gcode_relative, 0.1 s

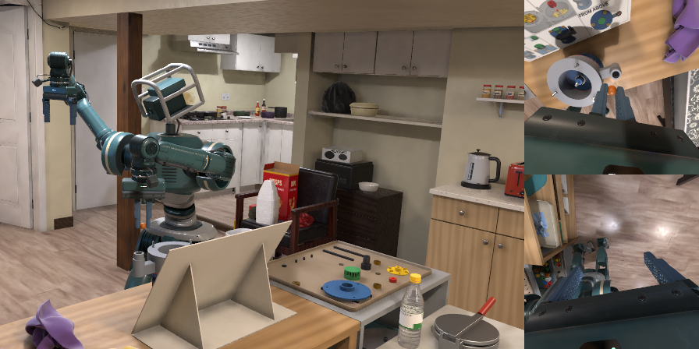R 297 -292 467, 0 0 -100, 0 -100 0, 110. L 599 291 250, 0 -1 -100, 61 -79 1, 15. Base. Camera 1741 1121 652, -90 -39 -18, -40 91 5

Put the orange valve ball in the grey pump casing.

T2 G91 G1 X1.7 Y-1.7 Z-10.4 A0.0 B0.0 C0.0 S10.6
